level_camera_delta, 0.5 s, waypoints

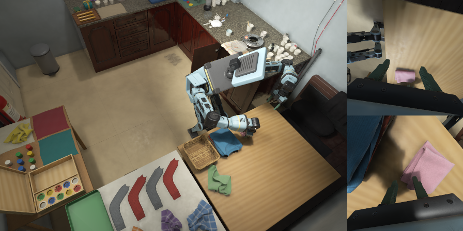R 621 1544 885, 3 99 16, 22 -16 96, 40. L 848 1453 1112, -30 94 -15, 45 0 -89, 79. Base. Camera 2361, 2 83 56, 100 -3 0

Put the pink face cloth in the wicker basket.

R504489509493470499503 L500500500 B500500500
